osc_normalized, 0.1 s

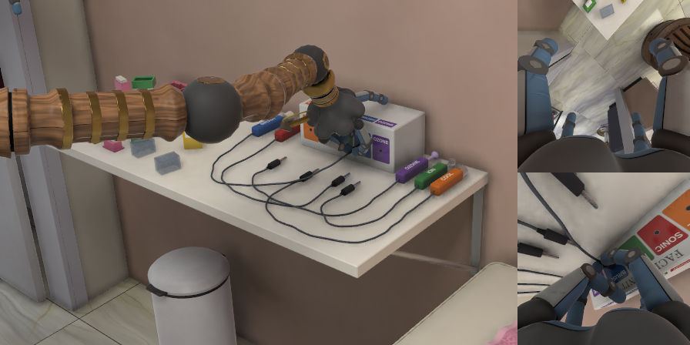R 1009 -317 934, 49 0 -87, 87 0 49, 84, tips 0 35 122, 10 -5 172, 0 139 161, -10 -5 172. L 663 543 1244, 0 0 -100, 0 -100 0, 195, tips 0 110 179, 110 0 179, 0 -110 179, -110 0 179. Base. Camera -386 -1432 1783, 62 64 -45, 69 -72 -7

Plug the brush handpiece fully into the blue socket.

[-0.022, 0.000, -0.003, 0.000, 0.000, 0.000, 0.13, 0.000, 0.000, 0.000, 0.000, 0.000, 0.000, 0.000, 0.000, 0.000, 0.000, 0.000, 0.000, 0.000, 0.000, 0.000, 0.000, 0.000, 0.000, -1.00, 0.000, 0.000, 0.000, 0.000, 0.000, 0.000, 0.000, 0.000, 0.000, 0.000, 0.000, 0.000, 0.003, 0.000, 0.001]
